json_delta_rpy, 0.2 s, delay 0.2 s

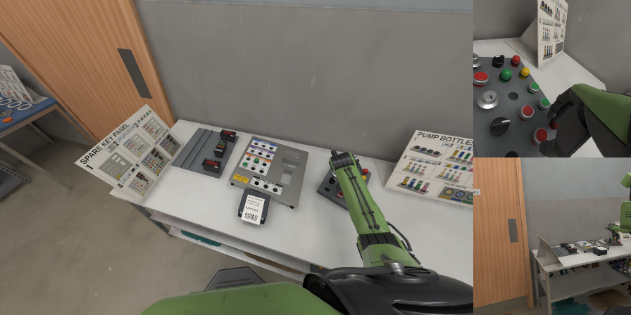R 423 -534 77, -1 -1 -100, -30 -95 1, 38, tips 15 21 124, 24 73 125, 6 73 125, -10 40 66. Base. Camera 127 -8 721, 64 -7 -76, -10 -99 0

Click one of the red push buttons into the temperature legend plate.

{"arm": {"position": {"x": 0.2, "y": -0.3, "z": -13.1}, "rotation": {"roll": 0.4, "pitch": -0.1, "yaw": 2.6}, "grip": 0.38, "thumb": {"thumb_x": 0.0, "thumb_y": 2.1, "thumb_z": 0.1}, "index": {"index_x": 0.1, "index_y": -1.1, "index_z": -0.3}, "middle": {"middle_x": -0.3, "middle_y": -1.4, "middle_z": 0.0}}}
